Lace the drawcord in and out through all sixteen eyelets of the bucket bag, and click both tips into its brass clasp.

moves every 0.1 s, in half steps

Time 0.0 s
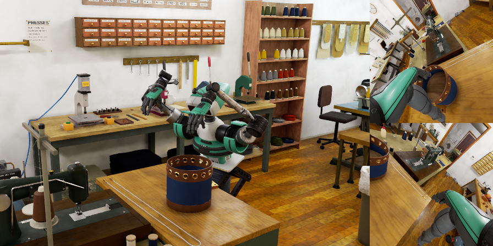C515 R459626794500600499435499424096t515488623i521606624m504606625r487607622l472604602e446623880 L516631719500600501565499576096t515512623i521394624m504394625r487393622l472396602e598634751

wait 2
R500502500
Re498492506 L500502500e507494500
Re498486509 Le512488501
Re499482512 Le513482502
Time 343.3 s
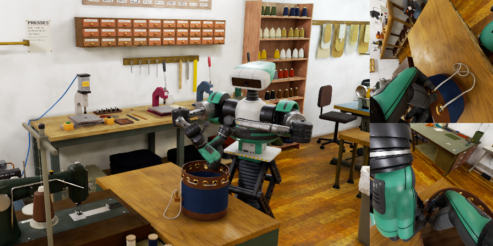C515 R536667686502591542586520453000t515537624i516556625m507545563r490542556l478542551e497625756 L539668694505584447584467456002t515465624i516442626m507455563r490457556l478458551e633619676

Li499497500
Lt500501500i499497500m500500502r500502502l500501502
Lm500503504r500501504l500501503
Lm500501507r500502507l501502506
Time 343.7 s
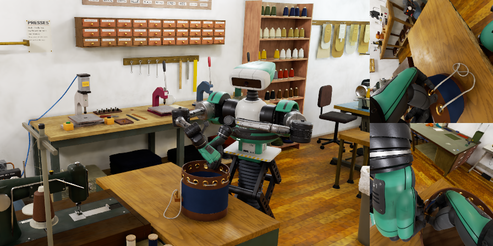C515 R536667686502591542586520453000t515537624i516555625m507545563r490542556l478542551e497625756 L539668694505584447584467456005t515467624i515439626m507456565r490458558l478459552e633619676

Li500500499m500500504l500501504
Lm500500503r500500504
R498500496 L500498503m500500502r500500502l500500502
R492498484 L501494508r500500502
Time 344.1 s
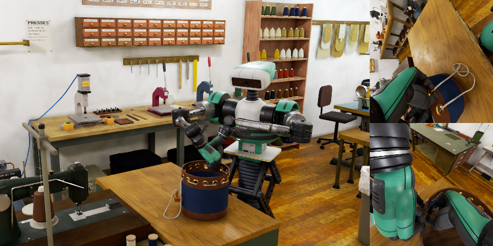C515 R535667686502591542586520453000t515537624i516555625m507545563r490542556l478542551e497625756 L539668694505584447584467456004t515467624i516439625m507457570r490459563l478460556e633619676

R488496473 L504488515m500500502
R486494472 L505486516m500500502r500500502l500500502
R488494473 L504486515m499500502r500501501
R488494473 L500484513m499500502r500501501
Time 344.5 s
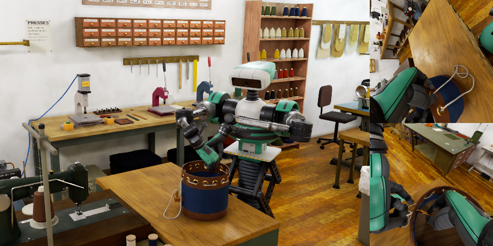C515 R533666680502591542586520453000t515537624i516555625m507545563r490542556l478542551e503624751 L540666697504584446584468456005t515467624i515439625m507457572r490459565l478460559e633618676

R490498477 L500486510l501500501
Lm500499502l501501501
L500498503m500499501
hold
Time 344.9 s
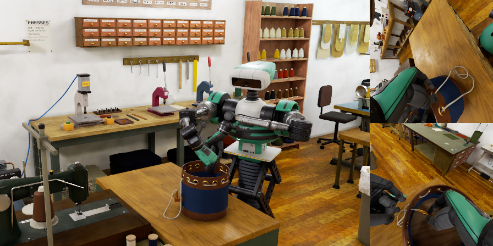C515 R531666677502591542586520453000t515537624i516555625m507545563r490542556l478542551e506624748 L540664698505584447584468456005t515467624i515439625m506457574r490460566l479461560e632617676

hold
hold
hold
hold
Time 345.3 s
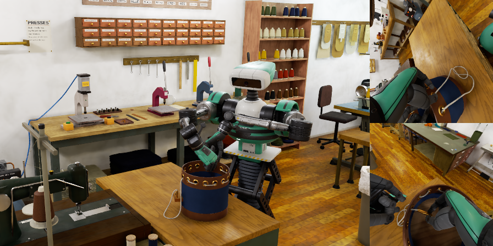C515 R531666677502591542586520453000t515537624i516555625m507545563r490542556l478542551e506624748 L540664698505584447584467456005t515467624i515439625m506456574r490460566l479461560e632617676

hold
hold
hold
hold
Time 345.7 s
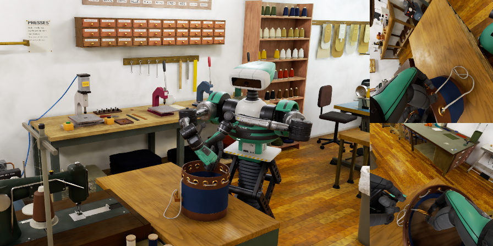C515 R531666677502591542586520453000t515537624i516555625m507545563r490542556l478542551e506624748 L540664698505584447584467456005t515467624i515439625m506456574r490460566l479461560e632617676

hold
hold
hold
hold
R494492485 Lt500502500i500498500
